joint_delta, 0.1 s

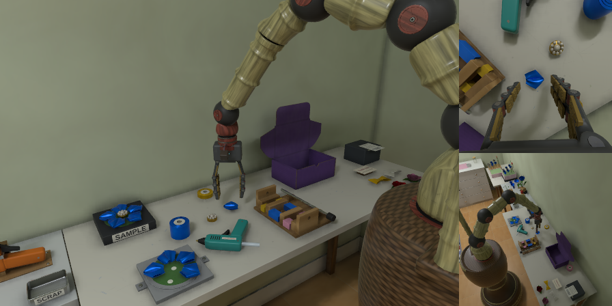R joints -15 36 28 79 0 38 54, 644 162 61, -1 0 -100, 63 77 -1, 68. Torso joints 251. Base. Camera -166 703 564, 78 -52 -35, -57 -82 -3

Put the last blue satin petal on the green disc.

R499501501500500498499500 B500500500
